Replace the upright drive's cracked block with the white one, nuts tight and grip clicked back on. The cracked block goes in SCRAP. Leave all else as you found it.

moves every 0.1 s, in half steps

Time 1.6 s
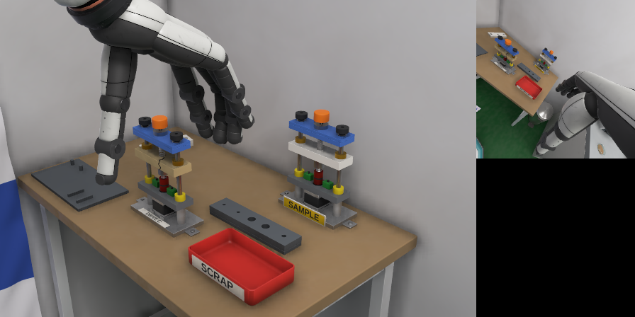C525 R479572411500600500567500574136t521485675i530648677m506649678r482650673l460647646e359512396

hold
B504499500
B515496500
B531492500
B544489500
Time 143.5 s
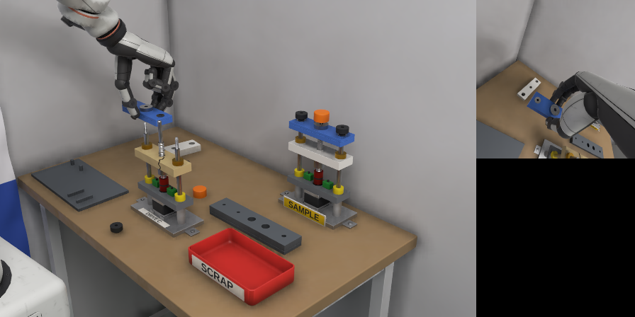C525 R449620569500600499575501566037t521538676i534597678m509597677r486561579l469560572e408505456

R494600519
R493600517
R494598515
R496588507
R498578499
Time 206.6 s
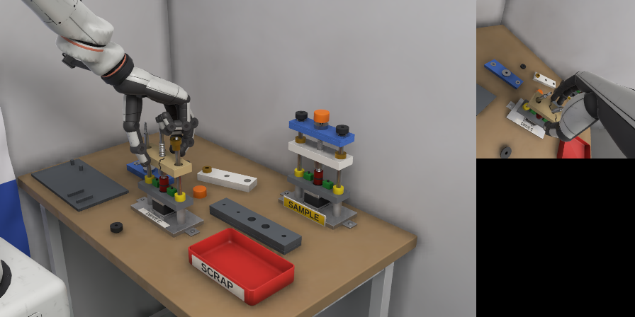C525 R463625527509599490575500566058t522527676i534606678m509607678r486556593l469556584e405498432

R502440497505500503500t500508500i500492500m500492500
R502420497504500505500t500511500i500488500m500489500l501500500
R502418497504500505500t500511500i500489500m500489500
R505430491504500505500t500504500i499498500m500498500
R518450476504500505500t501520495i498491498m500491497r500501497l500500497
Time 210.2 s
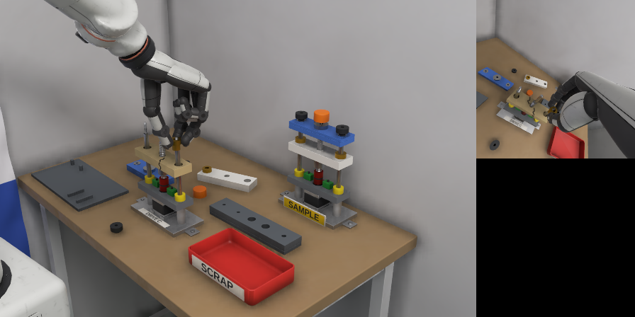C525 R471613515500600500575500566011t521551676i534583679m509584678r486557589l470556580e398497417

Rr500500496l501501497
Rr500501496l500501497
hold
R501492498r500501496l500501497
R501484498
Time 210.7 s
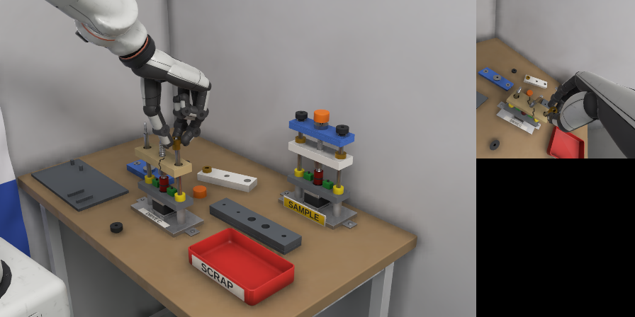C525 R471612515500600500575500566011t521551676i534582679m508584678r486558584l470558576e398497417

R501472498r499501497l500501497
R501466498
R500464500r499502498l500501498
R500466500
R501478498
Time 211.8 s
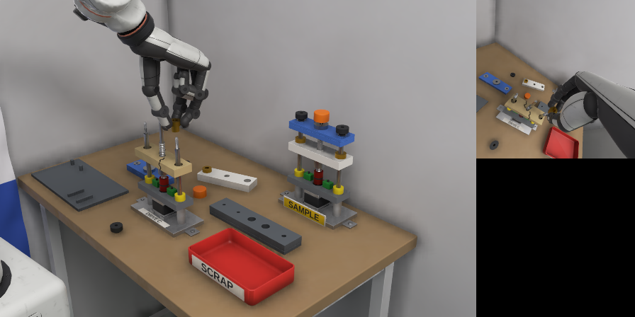C525 R471602515500600500575500566011t521551676i534582678m508583678r486561580l469559572e395497413

R520484522500496500500
R533504539500492500500
R553522561500488500500
R567534576500486500500
R571550583501484498500
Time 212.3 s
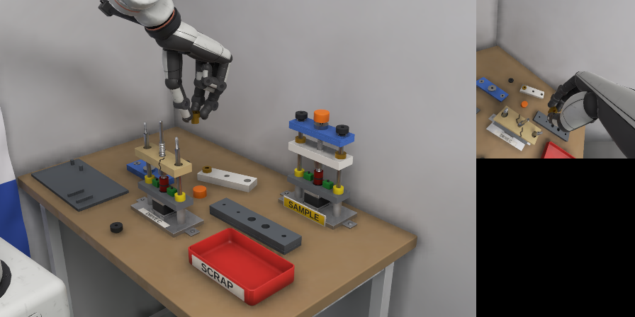C525 R480603526499600499570501571011t521551676i534582678m508583678r486561580l469559572e406497427

R568562579503484499500
R561578571503484499500
R556590563504484497500
R550598558504484497500
R549598557504484497500
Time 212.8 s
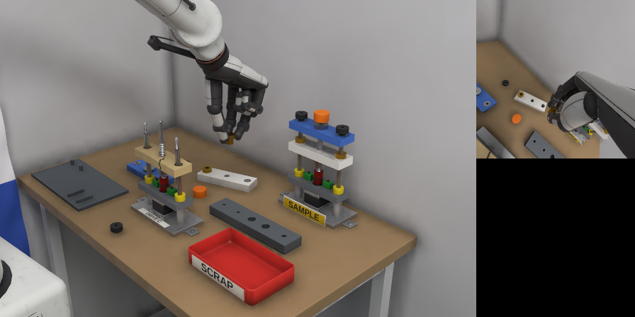C525 R498626547499600498556502582011t521551676i534582678m508583678r486561580l469559572e427507451

R546594553505484498500
R540588547505486498500
R526570531504492497500
R512548516505496496500
R504524505
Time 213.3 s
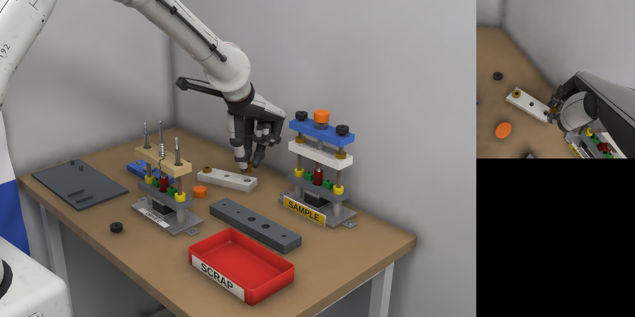C525 R507647558499600499547501588011t521551676i534582678m508583678r486561580l469559572e441521465

hold
hold
hold
hold
hold
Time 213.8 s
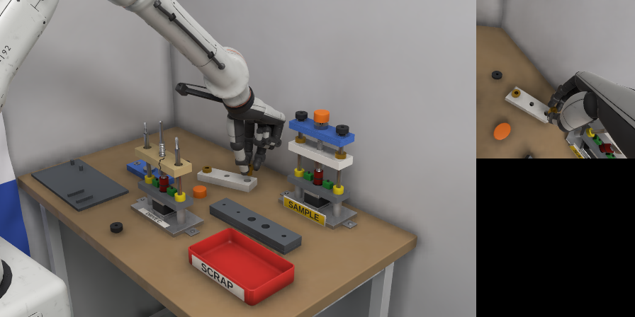C525 R507648558500600500547500588011t521551676i534582678m508583678r486561580l469559572e441522465

R498498499
R498496499
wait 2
R498498499
hold
R497502498497500496500
R496504500495500493500
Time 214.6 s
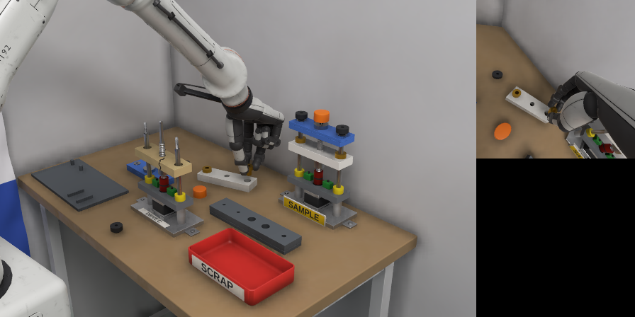C525 R507648558502600499547500588011t521551676i534582678m508583678r486561580l469559572e441522465

R493506501493500487500
R492506502492500486500
R492506502493500487500
R496506500493500487500
R496506500495500488500
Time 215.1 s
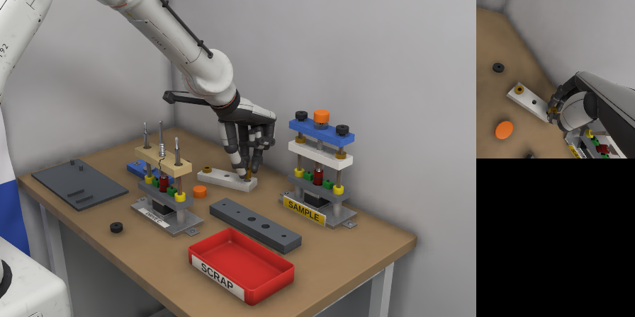C525 R506651559514599492548500588011t521551676i534582678m508583678r486561580l469559572e437522468

R497504501494500490500
R498504499494500490500
R497504501494500490500
R497506501
R501506498499500497500
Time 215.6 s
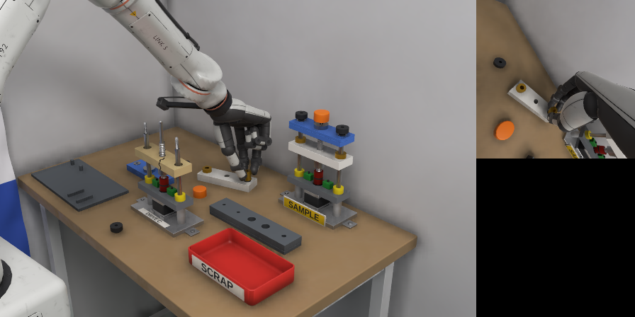C525 R506652559520597488548501588011t521551676i534582678m508583678r486561580l469559572e436522470

R502508497
R499506497
hold
hold
R499500497
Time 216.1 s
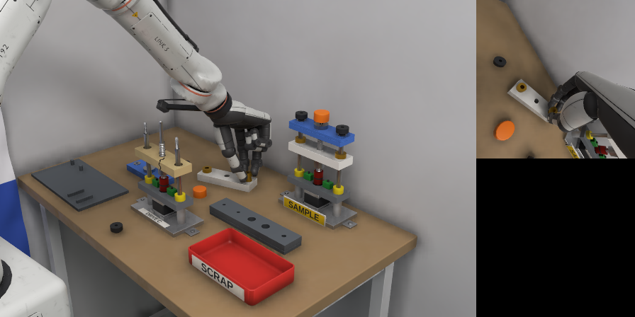C525 R506653559521597489548500588011t521550676i534582678m508583678r486561580l469559572e436523471

R497498496
R494498499
R493498501
R493498501502500501500
R496500500503500504500
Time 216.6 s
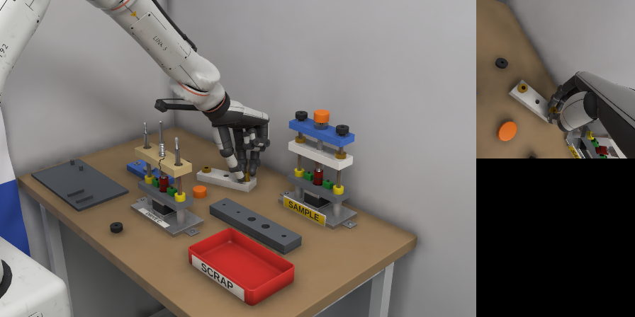C525 R505653560521597489548500588011t521550676i534582678m508583678r486561580l469559572e435523471

R497500498504500509500
R499500497506500510500
R502500497505500507500
R502500497504500509500
R502498497506500510500
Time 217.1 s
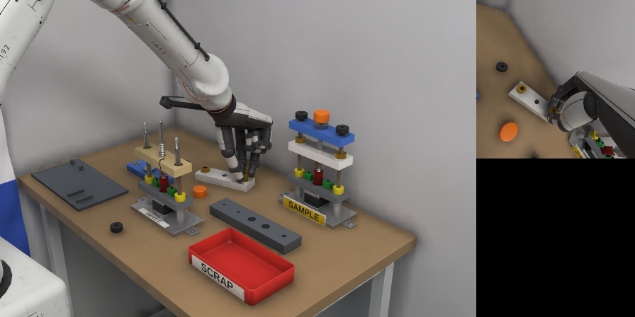C525 R504653560512599493548500588011t521550676i534582678m508583678r486561580l469559572e437523469

R503500495506500510500
R505500496506500510500
R504500497506500510500
R504500497506500510500
R504500497506500510500
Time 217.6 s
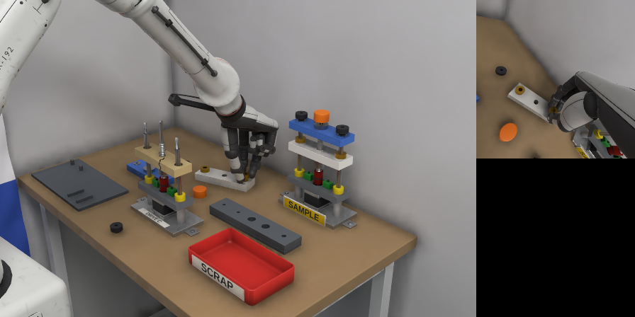C525 R505654560503600498547500588011t521550676i534582678m508583678r486561580l469559572e440524468

R502500497505500507500
R501500498503500504500
R499500497
hold
hold
Rt500513496i498492498m501495498
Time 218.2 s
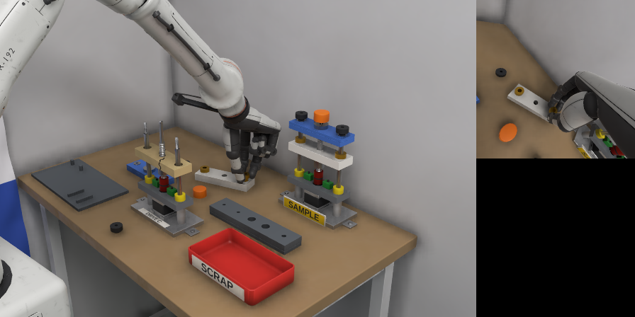C525 R505654560500600500547500588011t521550676i534582678m508583678r486561580l469559572e442524468

Rt500506498i499497499m500498499
Rt501500500i500501500m499500500
Rt501499500m499501500
Rt501499500i500502500m500502500
Rt500498500i500503500m500502500
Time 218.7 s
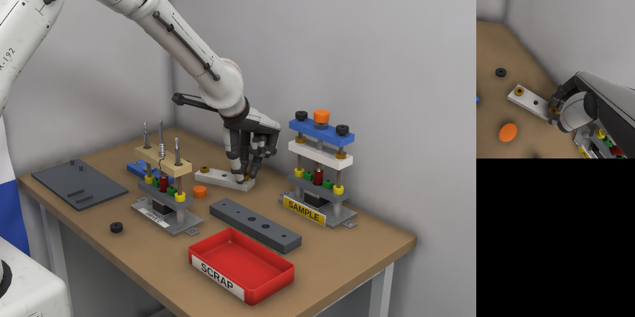C525 R505654560500600500547500588014t521548677i534583678m508585678r486561580l469559572e442524468

Rt500497500i500505500m500504500
Rt500491500i500512500m501509500r500497504l501498505
Rt501493500i499513500r500495506l500498504
Ri499511500m501504500r500498509l501497508
Ri499506500r500499506l500499505
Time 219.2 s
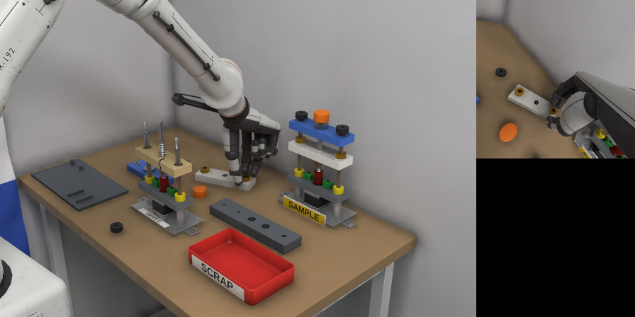C525 R505654560500600500547500588033t521540677i533596678m509594678r486557586l469557577e442524468

Ri500499500m500499500r500499504l500500505
Ri501496500m500499500r500500503l501500502
Ri501495500r500500503l501500502
Rr500500503l501500502
Rt500499500i500501500m500502500r500500503l500500502
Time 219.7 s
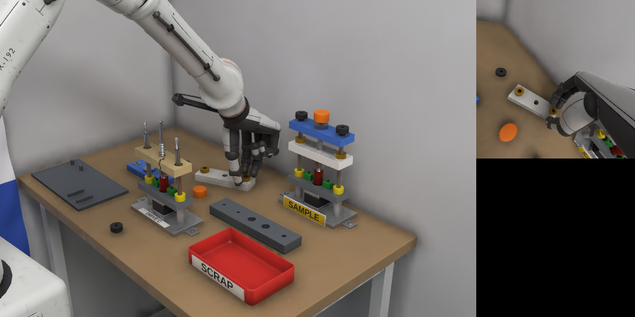C525 R505654560500600500547500588032t521540677i534593678m509592678r486557592l470556583e442524468

R499484497t500493500i500507500m500508500l500499502
R499466497t500488500i500513500m500516500
R494436494500504500500t500489500m500512500
R486414488500508500500t500493500l501500500
R477396480500510500500
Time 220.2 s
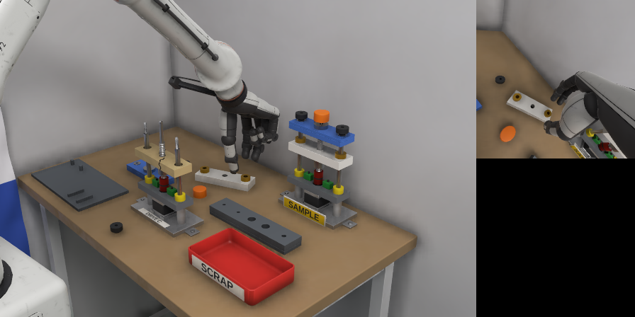C525 R504642559500600500550500587057t521528677i534605678m509607678r486557594l469555585e437518463

R471388477500512500500m500499500
R468384475499514502500
R466386474499514502500
R456396464497514501500
R441410454497516501500
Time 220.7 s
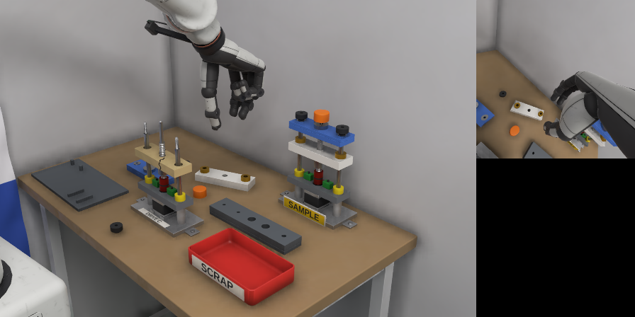C525 R495613552501600501561499579058t521527677i534606678m509606678r486557594l470556585e422504448

R427430441497516501500
R416452433497514501500
R409466429496514503500
R409470429496514503500
R419474437496512503500
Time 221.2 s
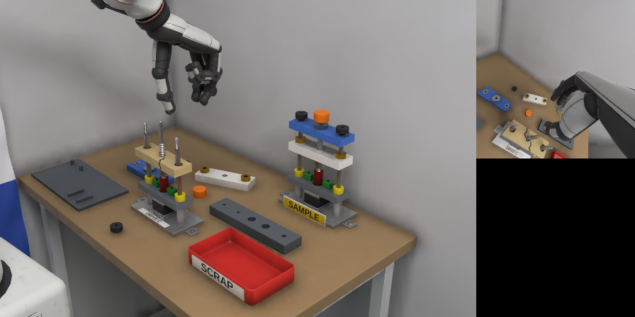C525 R473600534501600501572498570058t521527677i534606678m509606678r486557594l470556585e403497425

R435484448496508503500
R457500467496506503500
R476516482
R490518492
hold
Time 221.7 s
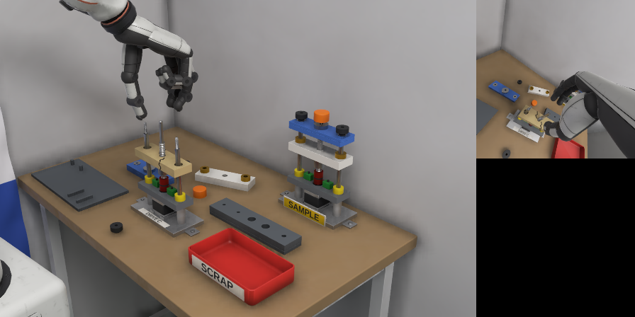C525 R463600527501600500575499566058t521527677i534606678m509606678r486557594l470556585e398497416

hold
R501518498
R501538498
R499556497
R498560499
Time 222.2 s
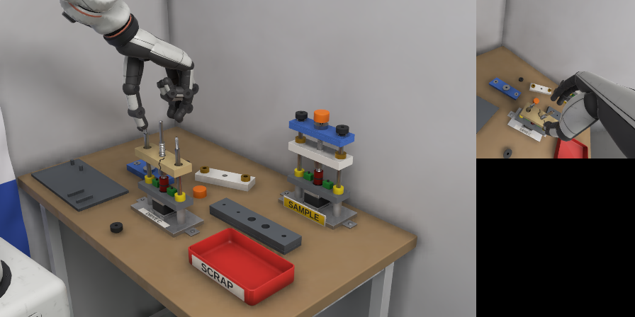C525 R463606527500600499575500566058t521527677i534606678m509606678r486557594l470556585e400497419

R499566497
R499560497
R499552497
R498542499
R499530497
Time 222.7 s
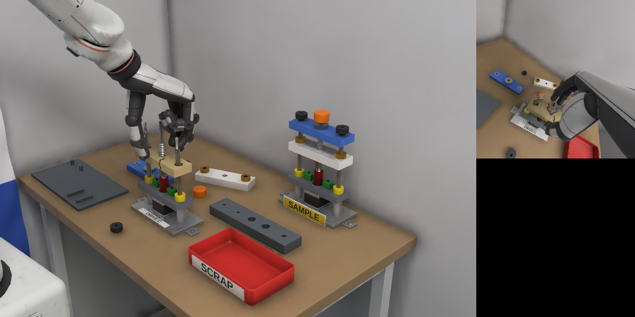C525 R462623527500600499575500566058t521527677i534606678m509606678r486557594l470556585e404497428

R501518498
R501506498
hold
hold
Rt500503500i500497500m500497500
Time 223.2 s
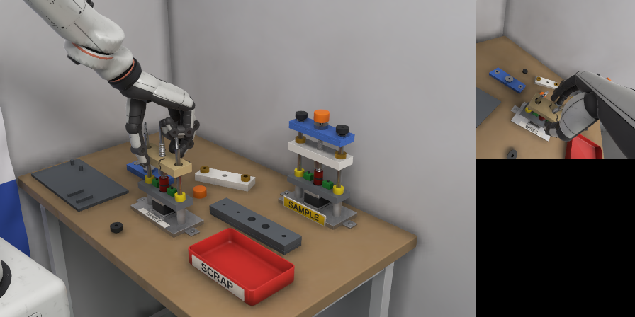C525 R462626527500600500575500566058t521527677i534606678m509606678r486557594l470556585e405497429

Rt500509500i500492500m500492500
Rt500512500i500488500m500488500
R501500498t500504499i499498499m500498499
Rt501519495i499491498m500492497r500501497l500500497
Rt504538487i498483495m499484493r500500496
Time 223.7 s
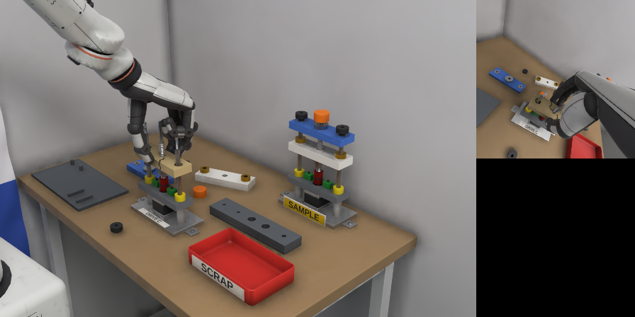C525 R463626527500600500575500566039t521537676i534598677m509598677r486557592l470556583e405497429

Rt505550480i497475492m499476490r500500496l501500496
Rt505547481r500500496l501501496
R501496498t505548481i497474492m499475491r500500496
Rr500500496l501501497
Rr500501496l500501497
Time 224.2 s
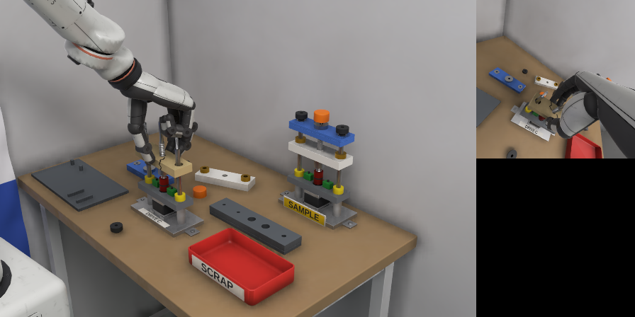C525 R463626527500600500575500566037t521538676i534596677m509596677r486557586l470557578e405497429

Rt506549479m499476490r500501496l500501497
Rt506548481i497476493r500501496l500501497
Rt505546482i497477493m499478491r499501496l500501497
R499492497
R499484497t505543484i497478494m499479492r499502498l500501498
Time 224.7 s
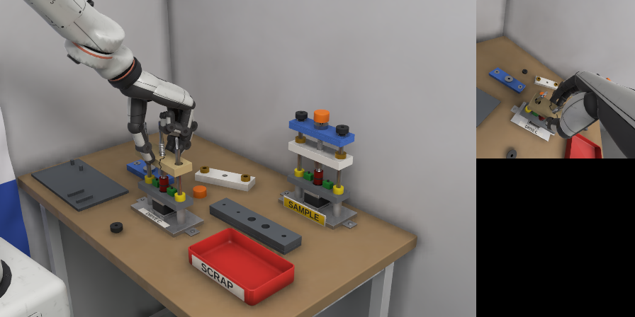C525 R463625527500600500575500566037t521538676i534596677m509597677r486558581l469559573e404497429

R498478499t505541485i497479494m499480492
R500474500t504539486i497480494m499481493r500502499
R500462500t504538487i497481494m499482493r500502499
R501450498
R501442498
